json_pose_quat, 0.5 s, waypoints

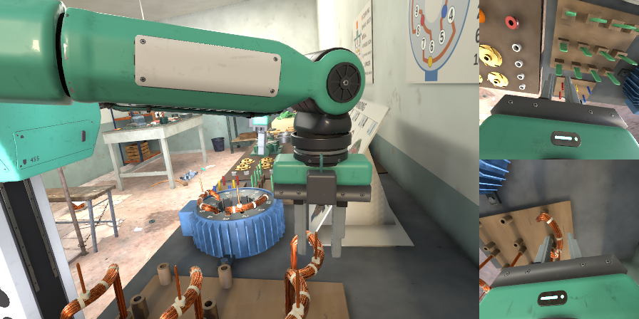R 753 -229 912, -7 1 -100, 100 -1 -7, 32. L 594 339 923, -14 0 -99, -1 -100 1, 21. Base. Camera 749 -570 1122, -25 94 -23, 97 22 -13
{"right": {"position": [0.753, -0.229, 0.912], "rotation": [0.027, -0.710, -0.703, 0.023], "gripper": 0.032}, "left": {"position": [0.594, 0.339, 0.923], "rotation": [0.003, 0.998, -0.004, -0.069], "gripper": 0.021}, "base": [0.000, 0.000, 0.000]}

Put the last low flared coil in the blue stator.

{"right": {"position": [0.753, -0.228, 0.901], "rotation": [0.022, -0.708, -0.705, 0.021]}}
